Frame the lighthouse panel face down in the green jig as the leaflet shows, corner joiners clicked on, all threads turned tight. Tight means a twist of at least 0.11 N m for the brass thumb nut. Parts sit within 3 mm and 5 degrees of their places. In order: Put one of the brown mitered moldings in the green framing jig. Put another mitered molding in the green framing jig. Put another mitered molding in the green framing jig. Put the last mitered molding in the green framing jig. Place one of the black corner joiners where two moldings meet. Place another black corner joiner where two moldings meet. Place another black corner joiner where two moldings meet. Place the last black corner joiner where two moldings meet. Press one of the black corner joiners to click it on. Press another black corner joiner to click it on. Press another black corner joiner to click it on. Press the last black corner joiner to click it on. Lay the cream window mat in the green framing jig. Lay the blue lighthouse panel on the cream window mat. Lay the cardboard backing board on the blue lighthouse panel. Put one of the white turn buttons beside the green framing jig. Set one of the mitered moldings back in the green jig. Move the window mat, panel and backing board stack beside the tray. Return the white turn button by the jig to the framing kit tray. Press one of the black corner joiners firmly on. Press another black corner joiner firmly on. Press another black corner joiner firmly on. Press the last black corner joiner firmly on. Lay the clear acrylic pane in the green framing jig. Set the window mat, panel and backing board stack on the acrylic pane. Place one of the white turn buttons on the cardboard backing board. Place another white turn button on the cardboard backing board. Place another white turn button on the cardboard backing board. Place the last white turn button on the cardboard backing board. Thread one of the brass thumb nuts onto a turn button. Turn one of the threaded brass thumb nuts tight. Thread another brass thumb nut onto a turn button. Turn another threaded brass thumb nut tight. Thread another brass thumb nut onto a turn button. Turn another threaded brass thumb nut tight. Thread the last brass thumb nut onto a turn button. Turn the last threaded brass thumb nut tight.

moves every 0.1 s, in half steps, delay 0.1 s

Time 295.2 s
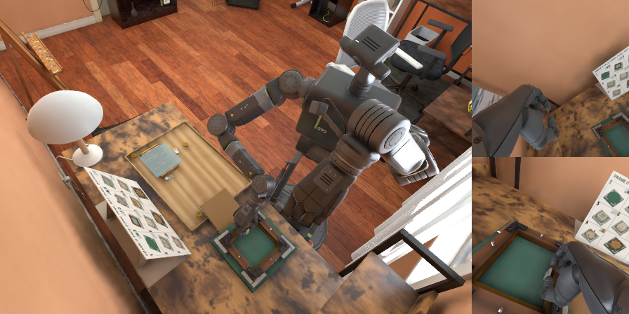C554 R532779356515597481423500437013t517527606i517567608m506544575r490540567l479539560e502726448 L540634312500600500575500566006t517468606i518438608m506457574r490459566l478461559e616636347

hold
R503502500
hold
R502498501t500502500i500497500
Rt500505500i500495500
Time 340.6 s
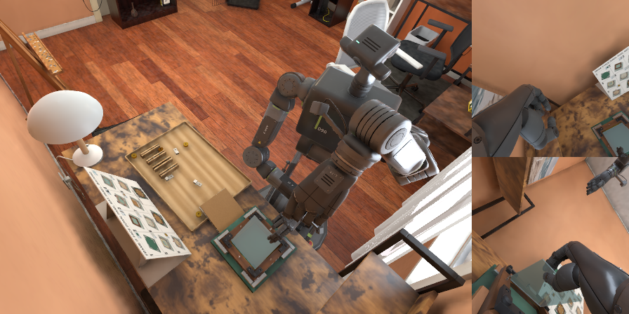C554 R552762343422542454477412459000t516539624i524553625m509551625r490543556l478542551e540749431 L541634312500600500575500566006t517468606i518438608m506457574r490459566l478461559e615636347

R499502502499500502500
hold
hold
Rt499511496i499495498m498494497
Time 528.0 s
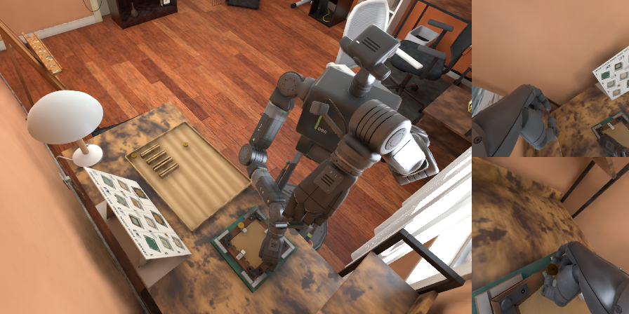C554 R554777328500600500476500403010t517530606i518563608m507545563r490543556l478542551e536744425 L541634312500600500575500566006t517468606i518438608m506457574r490459566l478461559e615636348

hold
R502500504
hold
R500502506
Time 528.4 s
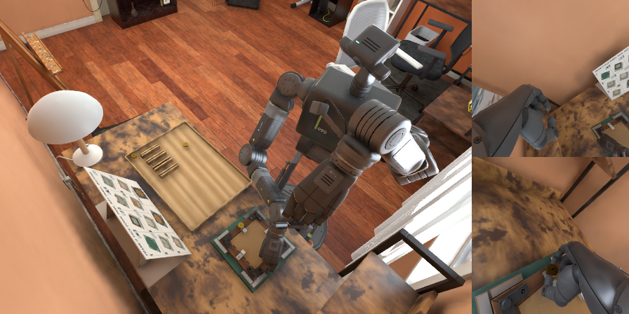C554 R554777328500600500476500403010t517530606i518564608m507545563r490543556l478542551e536744425 L541634312500600500575500566006t517468606i518438608m506457574r490459566l478461559e615636348

R499502504
hold
R497496500
hold
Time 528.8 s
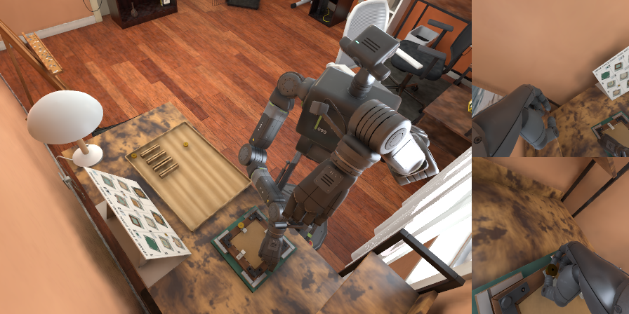C554 R553777328500600500476500403010t517530607i518564608m507545563r490543556l478542551e536745426 L541634312500600500575500566006t517468606i518438608m506457574r490459566l478461559e615636348

R501496498
hold
R503500500t501504498
R502504501
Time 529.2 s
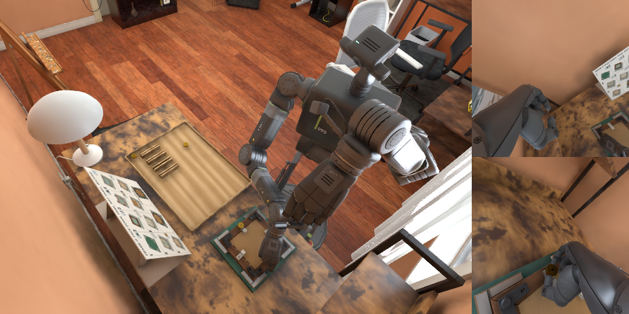C554 R553777328500600500476500403010t517529607i518563608m507545563r490543556l478542551e536745426 L541634312500600500575500566006t517468606i518438608m506457574r490459566l478461559e615636347

hold
hold
hold
hold
R502500501500506500500
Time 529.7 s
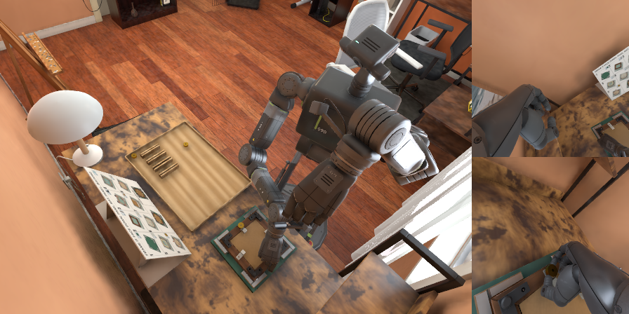C554 R553778328500600500476500403010t518529607i518563608m507545563r490543556l478542551e536745426 L541634312500600500575500566006t517468606i518438608m506457574r490459566l478461559e615636348

R502500501500544500500
R502500501500584500500e565508471
R504500501501608498500e555486449
R504500501502606501500e529464433
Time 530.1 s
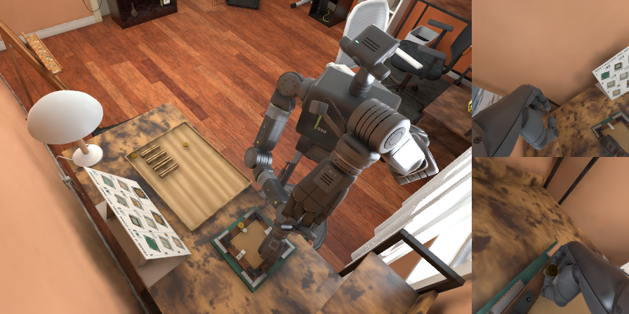C554 R553778328501600500435501424010t517529607i518563607m507545563r490543556l478542551e544745421 L541634312500600500575500566006t517468606i518438608m506457574r490459566l478461559e615636347

R503498500500572503500
R502498501e507484474
hold
hold
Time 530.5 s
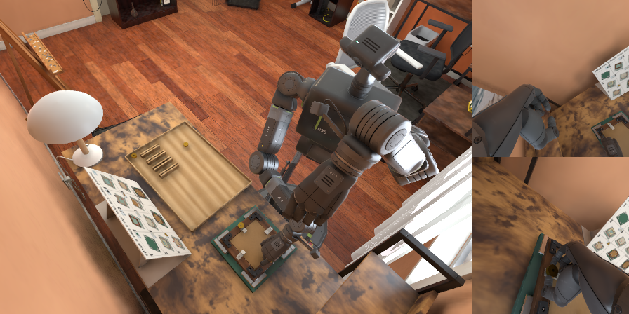C554 R553778328500600499414500448010t517529607i518563607m507545563r490543556l478542551e546741415 L541634312500600500575500566006t517468606i518438608m506457574r490459566l478461559e615636348

hold
Rt501503499i501497499
Rt499500500i500499500
Rt500499500i500501500
Rt500498500i500501500
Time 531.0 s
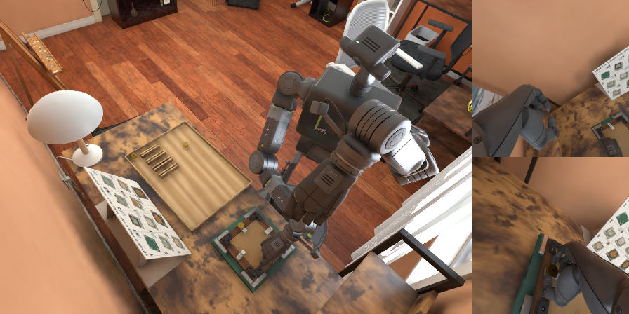C554 R553778328500600500415500448011t517529607i518564608m507545563r490543556l478542551e546741415 L541634312500600500575500566006t517468606i518438608m506457574r490459566l478461559e615636347

Rt500497500i500502500
Rt500497500i500502500
Rt500497500i499503500
Rt500499500m500499503r500499502l500499502
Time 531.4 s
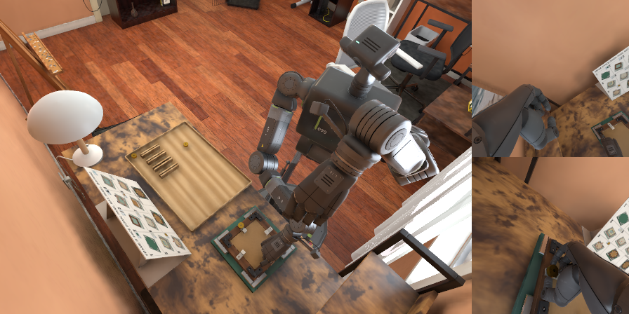C554 R554778328500600500415500448016t516525607i518566608m507545563r490543556l478542551e546741415 L541634312500600500575500566006t517468606i518438608m506457574r490459566l478461559e615636347

Rm500498507r500499504l500499503
Ri500501500m500498507r500497505l501498505
R500494500m500500506r500499506l501499503
R502486501m500500504l501498503e492492493
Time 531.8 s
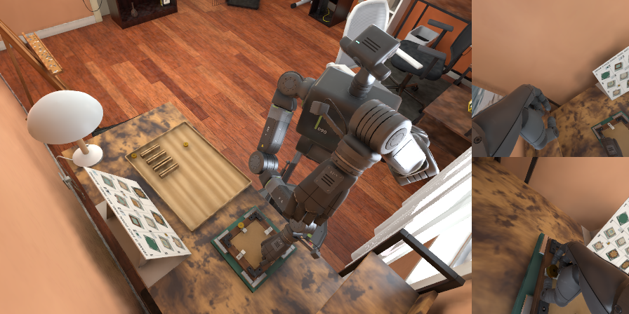C554 R554778328500600500415500448016t516524607i517569608m507543570r490540561l478540555e546741415 L541634312500600500575500566006t517468606i518438608m506457574r490459566l478461559e615636347

R500482500500478500500m500500503r500501503l501499503e460486503
R499488502500436500500r500500502e426488523
R497496500500404500500l500500502e408488542
R499496502500390500500r500500501
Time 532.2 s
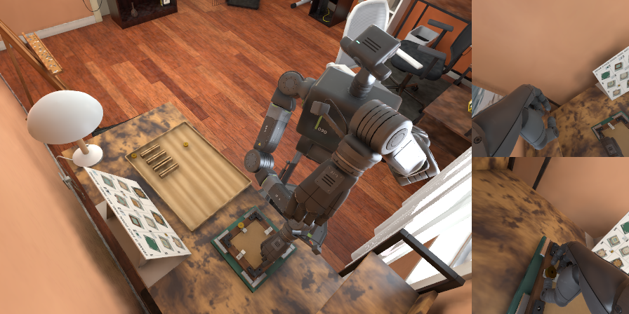C554 R554776328500600500432500427016t516525607i517569608m507543573r490541565l479539558e534739418 L541634312500600500575500566006t517468606i518438608m506457574r490459566l478461559e615636347

R500496500500390500500
R502496501498394499500
R503496500498398499500e446466514
R501496498498398499500m499500501
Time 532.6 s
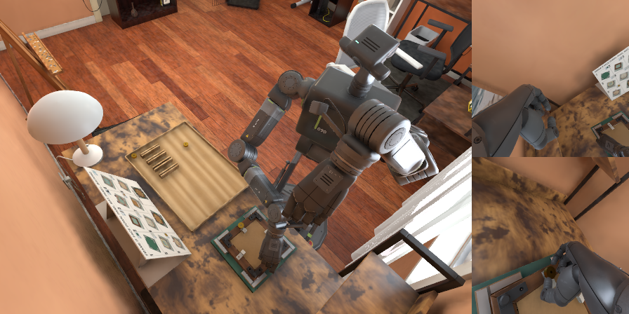C554 R553776328499600501499501400016t516525607i517569608m507543574r490541566l479539559e520733424 L541634312500600500575500566006t517468606i518438608m506457574r490459566l478461559e615636347

R501496498498402499500
R500496497498402499500
R501498498498402499500t501502500i500499500
R504498498498400499500t501505499i501495500
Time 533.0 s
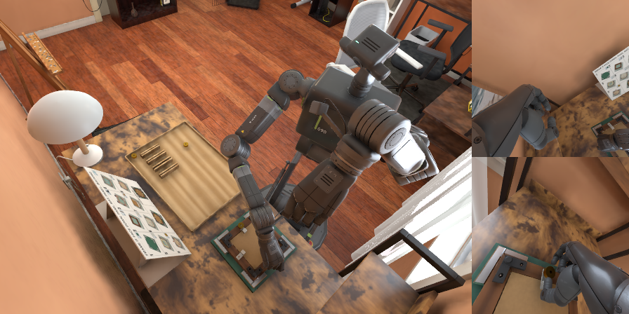C554 R553776328499600501562501421016t516525607i517569608m506543574r490541566l479539559e517725418 L541634312500600500575500566006t517468606i518438608m506457574r490459566l478461559e615636347

R506496500500398497500
R506494500498420499500t500499500i501495500
R506494500498458499500t500498500i500495500
R504498501500486500500i500495500
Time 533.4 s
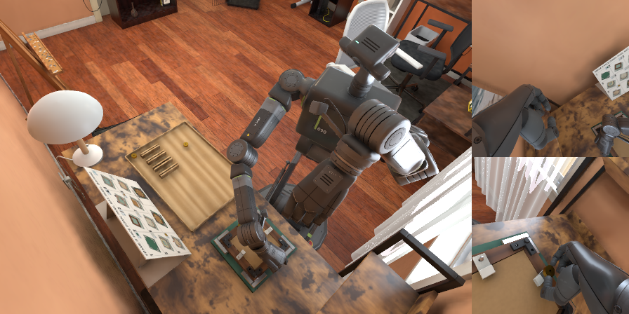C554 R554776327500600499596500470012t518526607i518564608m506543574r490541566l479539559e524719407 L541634312500600500575500566006t517468606i518438608m506457574r490459566l478461559e615636347

Ri500495500
Rt500503499i501498499
R499500502502510501500t500508497i501494496m501500498r500500498l500500498
R499500502502544501500t501512496i502491494m501500497r500500497l501500497
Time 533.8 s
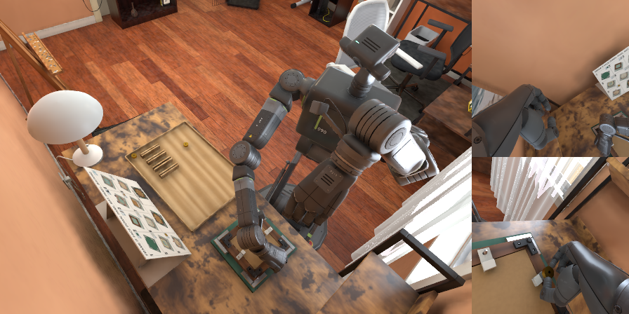C554 R554776327500600500596500473011t518526607i518561608m506543574r490541566l479539559e524719407 L541634312500600500575500566006t517468606i518438608m506457574r490459566l478461559e615636347

R500500503500580500500t500511495i502490494m500500497
R500500503498598499500i502489494m500500497r500500497l501501497
R502498504498598499500m500500497r500500497
R503498503500596500500t501509495m500500497l500500498
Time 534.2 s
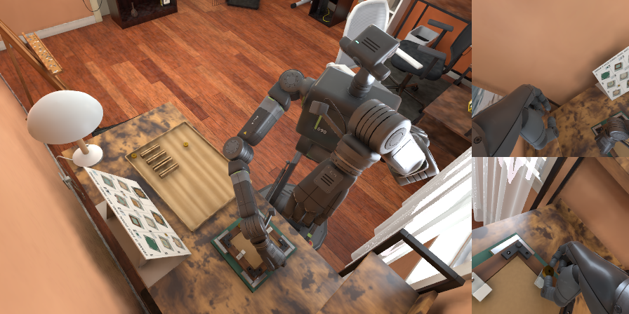C554 R553776327500600500569500428009t517528607i519562608m506543570r491541562l479540555e516725419 L540634312500600500575500566006t517468606i518438608m506457574r490459566l478461559e615636347

R506500502498594499500m500500497r499500497l500500498
R506500502498596499500
R506500502498604499500m500500497r500501497l500501498
R506500502500612500500
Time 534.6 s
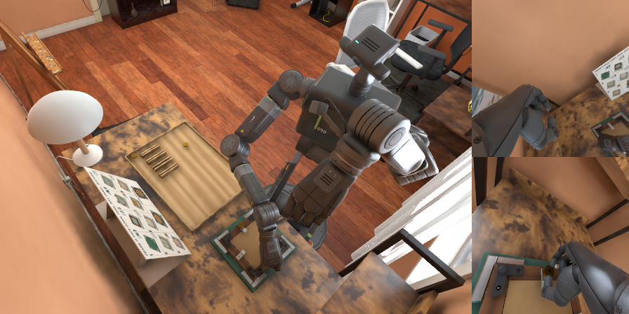C554 R553776328500600500511500401009t517528607i518562608m506543567r490540559l479540553e519732423 L540634312500600500575500566006t517468606i518438608m506457574r490459566l478461559e615636347

R507500501500614500500
R507500501500616500500m500501498r500501499l500501499
R507500501500618500500
R507502501500606500500t501506497i501491496e577490439
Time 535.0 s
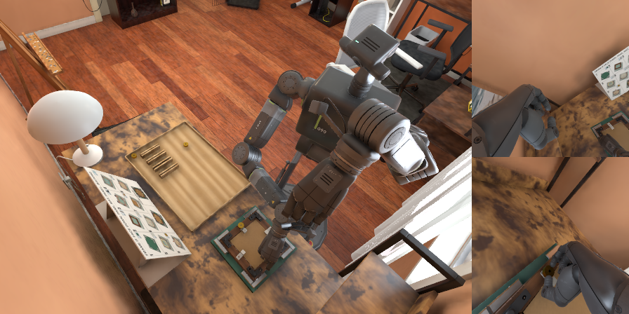C554 R553776328501600500438501422010t517528607i518562608m506544564r490542557l478541551e536739417 L541634312500600500575500566006t517468606i518438608m506457574r490459566l478461559e615636348

R506502500500568503500t500502499i500497499m500499501e535478454
R503502500500518503500t500499500i501500500r500499501l500499501e493478478
R500502500502458501500t501498500i501501500e448486513
R500502500500414500500t501497501i500502500
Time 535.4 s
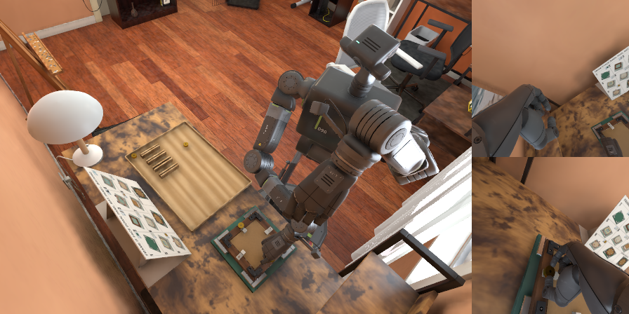C554 R553776328500600500415500448010t515528607i518564609m506543564r490541557l478541552e536735413 L541635312500600500575500566006t517468606i518438608m506457574r490459566l478461559e615636348

R499500502500390500500t501497501i500502500e407480549
R499498502500386500500t500495501i499506500m500500502r500500501l501500501
R500494500498384499500t500497499i499504499m500500506r500499504l501499504e426468536
R503496500498386499500t500500498m500500506l500499503
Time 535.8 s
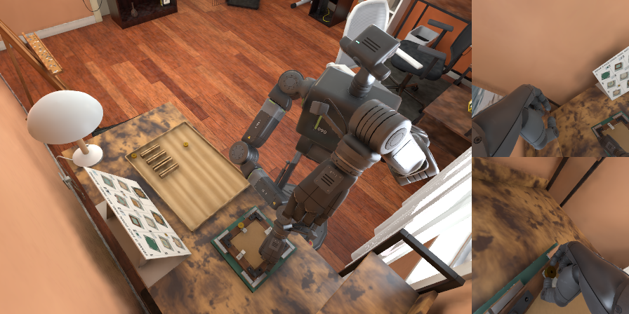C554 R553777328499600501472501404017t516523608i518568609m506543566r491541558l479540553e520731421 L541634312500600500575500566006t517468606i518438608m506457574r490459566l478461559e615636347

R501496498498394499500m500501506r500498503
R500496497498402499500m500501504r500500502l500500502
R501494498498408499500r500500502
R501494498498410499500r500500502
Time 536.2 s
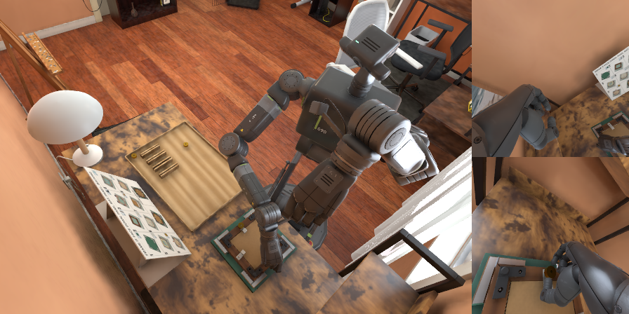C554 R553777328499600501534502406017t516524606i517569608m506544573r491539562l478539556e514724421 L541634312500600500575500566006t517468606i518438608m506457574r490459566l478461559e615636347

R501496498498412499500t501503500i500497500m500500501r499501503l500500503
R504498498498406499500t501505500i500495500
R506498500498404499500
R506496500498428499500i500495500
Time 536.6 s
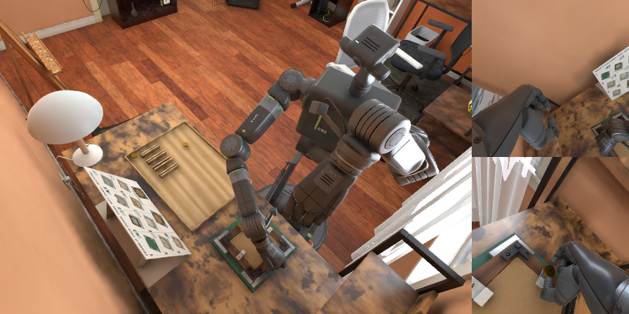C554 R553777328499600501582501443013t517526606i517566608m506544574r490540566l478539559e517719413 L541634312500600500575500566006t517468606i518438608m506457574r490459566l478461559e615636347

R504496501498466499500t500498500i501495500
Rt499499499i500499499
Rt500505498i501496498m500500498r500500498l501500499
Rt500510497i501493496m500500497r500500497l501500497
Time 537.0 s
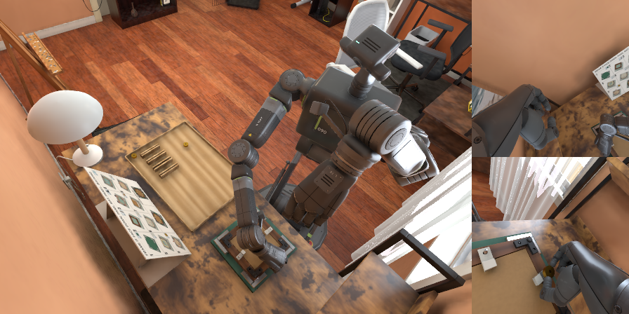C554 R554776327500600500596499472013t518526606i518563608m506544574r490541566l478540560e523717407 L541634312500600500575500566006t517468606i518438608m506457574r490459566l478461559e615636347

Rt500507498i501495498m500500497
R502496501500502500500i501495497m500500497r500500497l501500497
R502498501502532501500t500505498m500500497r500500497
R502498501502570501500t500504498i501495498m500500497l500500498
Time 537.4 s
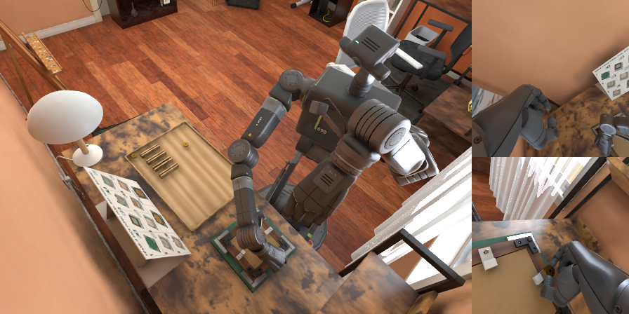C554 R554776327500600500595500470010t518528607i518563608m507544570r490540562l479540556e521717408 L541634312500600500575500566006t517468606i518438608m506457574r490459566l478461559e615636347

R500498503500590500500i501495498m500500497r500500497l500500498
R502498504498592499500t500505497i501494497m500500497l500500498
R503498503498590499500t501507496i501492496m500500497r500501497l500501498e476522546
R503498503498588499500t501508496i501491496m500500497l500501498
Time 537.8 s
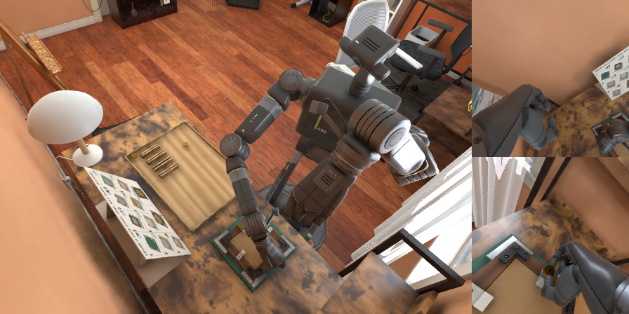C554 R553776328499600501562501422010t517529607i518563607m507544566r490540559l479540553e513721419 L540634312500600500575500566006t517468606i518438608m506457574r490459566l478461559e615636347

R504498501498588499500m500501498r500501498
R504498501500594500500m500501498r500501499l500501499
R504498501500604500500r500501499l500501499
R504498501500612500500
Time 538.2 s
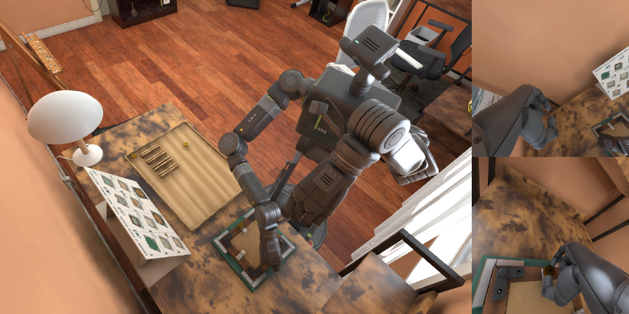C554 R553776328500600501505501400010t517529607i518563608m507545563r490541557l478541552e517729422 L540634312500600500575500566006t517468606i518438608m506457574r490459566l478461559e615636347

R504500501499614502500
R504500501499616502500r500501499
R504500501502616501500e594514444
R504500501502598501500t501505498i501495498e576496444
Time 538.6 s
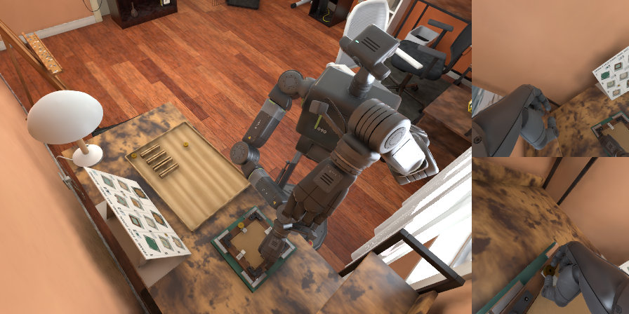C554 R553776329501600500433500426010t517529607i518563608m507545563r490542556l478542551e533736415 L541634312500600500575500566006t517468606i518438608m506457574r490459566l478461559e615636348

R503500500500554503500t500501500i500499500r500499500
R500500500t500499500i500501500
Rt501498500i500501500
Rt501497500i500502500
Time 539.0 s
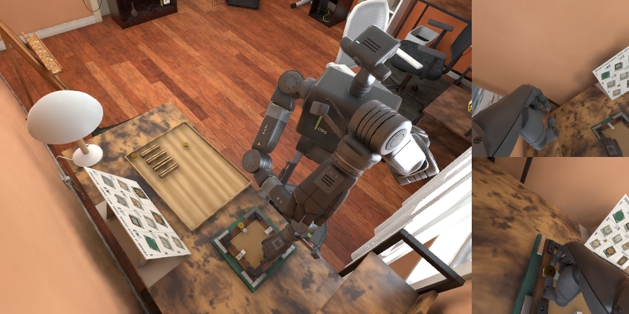C554 R554776328500600499412500452011t516529607i518564608m507545563r490542556l478542551e538735411 L541635312500600500575500566006t517468606i518438608m506457574r490459566l478461559e615636348

Rt500497500i500502500
Rt500496500i500503500
Rt500499500i499503500m500499504r500499502l500499501
Rm500498507r500499506l501498505
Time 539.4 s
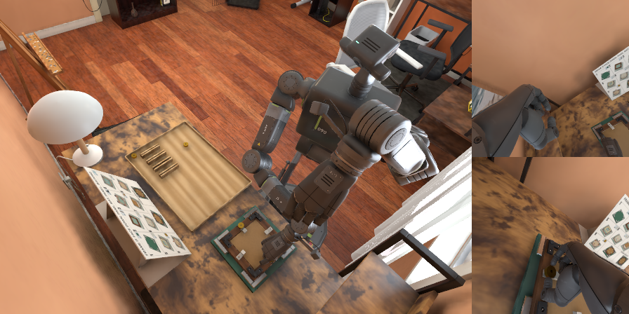C554 R553776328500600500412500452017t516524607i517568608m507545563r490541556l478542551e538735411 L541634312500600500575500566006t517468606i518438608m506457574r490459566l478461559e615636348

Ri500501500m500498507r500500505l500499504
R502496501500480500500m500500506r500500503l500499502
R500496500500440500500m500501505r500500502l501498503
R497498500500404500500e415488545
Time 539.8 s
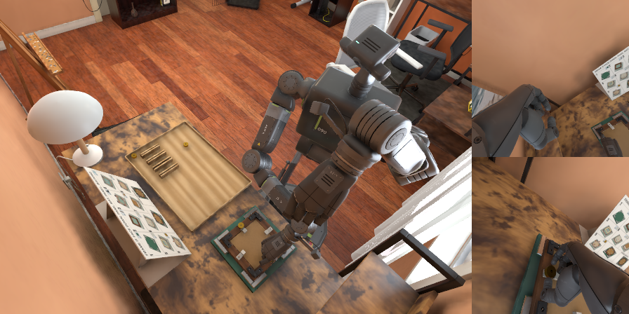C554 R554776328500600500417500444016t516525607i517569608m507543572r490541561l478540555e534735413 L541634312500600500575500566006t517468606i518438608m506457574r490459566l478461559e615636348

R497498500500388500500r500500502
R499496502500384500500r500500502l500500501
R502496501498386499500r500500502l500501501
R502496501498390499500r500500502e439450516
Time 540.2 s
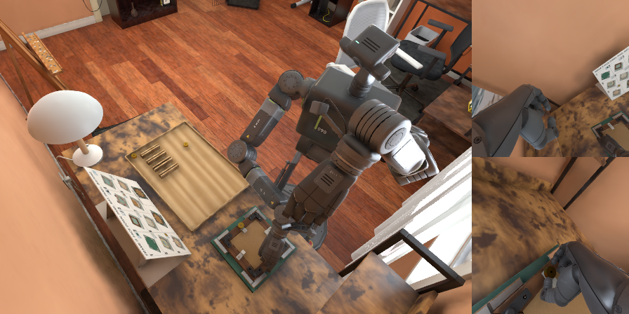C554 R553776328499600501478501402017t516525607i517569608m507544574r490540564l479538558e518729421 L540634312500600500575500566006t517468606i518438608m506457574r490459566l478461559e615636347

R501496498498400499500l500501501
R500496497498408499500l500500501
R501498498498412499500
R500496497498414499500
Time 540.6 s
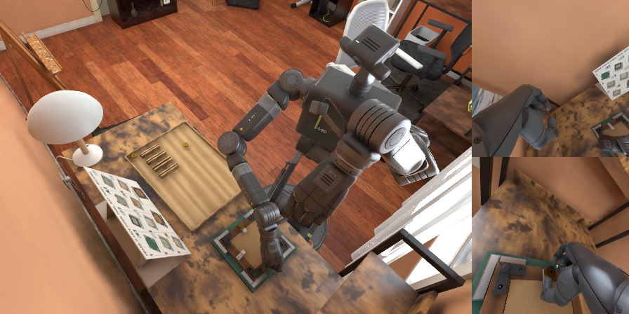C554 R553776328499600501545501411017t516525607i517569608m507544574r490540566l479539559e512720419 L541634312500600500575500566006t517468606i518438608m506457574r490459566l478461559e616636347

R501496498498412499500t501504500i500496500
R503496500498408499500t501505500i500495500
R504498501500406500500i501495500
R506498500500434500500t500500499i501495500
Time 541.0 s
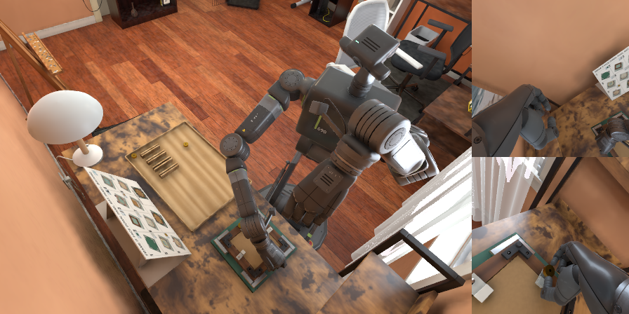C554 R553776328500600500588500453011t517528607i517565608m507544574r490540566l479539559e519717409 L540634312500600500575500566006t517468606i518438608m506457574r490459566l478461559e615636347

R504496501i500498499
R503498503500494500500t500504497i501495497m500500498r500500498l500501498
Rt500506497m500500497r500500497l501500497
Rt500504498i500497498m500500497l501501497
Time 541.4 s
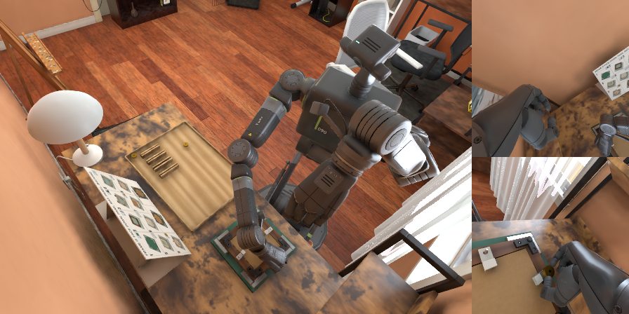C554 R554776327500600500596500472011t517527606i518563608m507544573r490540565l479539559e522716406 L541634312500600500575500566006t517468606i518438608m506457574r490459566l478461559e616636347

Rt500503499m500500497r500500497l501501498
R502498501500518500500t500504498i501495497m500500497r500500497l500500498e484500512
R502498501500552500500t500505498i501493497m500500497l500500498
R500498503500582500500t500506497m500500497r499500497l500500498
